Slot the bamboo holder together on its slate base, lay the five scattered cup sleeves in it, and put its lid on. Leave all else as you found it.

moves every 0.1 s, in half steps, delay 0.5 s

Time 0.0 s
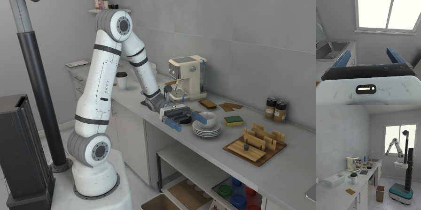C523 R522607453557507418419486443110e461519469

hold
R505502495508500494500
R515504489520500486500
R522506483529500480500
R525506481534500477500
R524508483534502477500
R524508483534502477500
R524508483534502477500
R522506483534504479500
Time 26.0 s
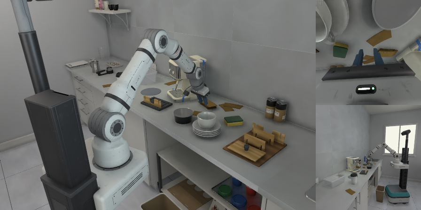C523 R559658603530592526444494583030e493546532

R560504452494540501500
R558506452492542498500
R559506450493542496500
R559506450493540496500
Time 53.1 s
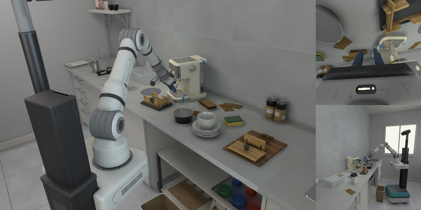C523 R519647635538585537453483587030e468541542

R576494409504528511500
R575500406500530510500
R575504406498532510500
R575508406496532509500
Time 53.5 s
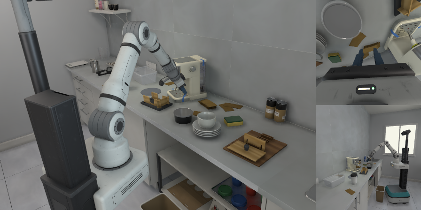C523 R532644619538585537469474591030e475535531

R575512406494532507500
R575514406490534506500
R575518404488536506500
R575520404487536503500
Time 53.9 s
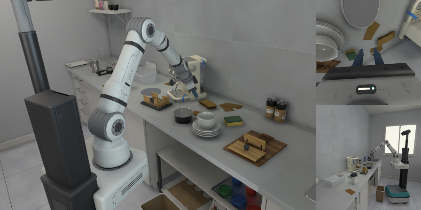C523 R549643598539587530493470595030e481532523

R575522404485536503500
R573524406484536500500
R572526408484536498500
R570528409482536496500
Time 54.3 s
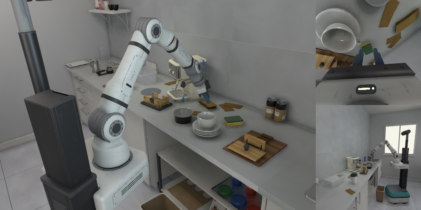C523 R562645581539590518514475596030e488533519

R568530411480536496500
R565530412479534493500
R565530412477534491500
R565530414478534489500
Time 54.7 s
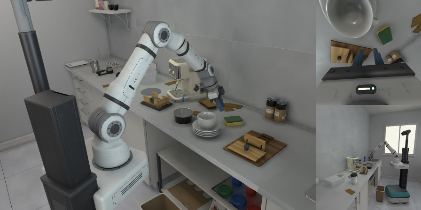C523 R579651559540592496541486590030e497538517

R562530416478532487500
R559528423480528487500
R550524433482524488500
R532514460488516491500
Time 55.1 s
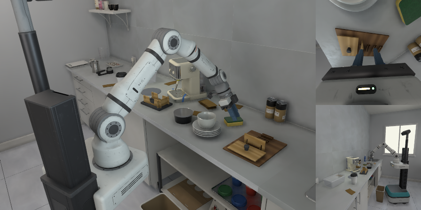C523 R593657541540588474562496579030e507547516

hold
hold
hold
hold
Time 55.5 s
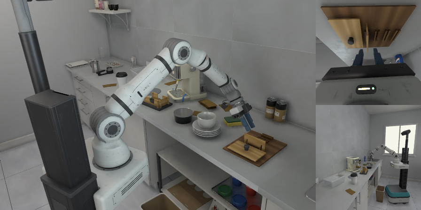C523 R603662526539581456575500566030e517558516

R500500500
R500514500
R502538500500498500500
R502558500
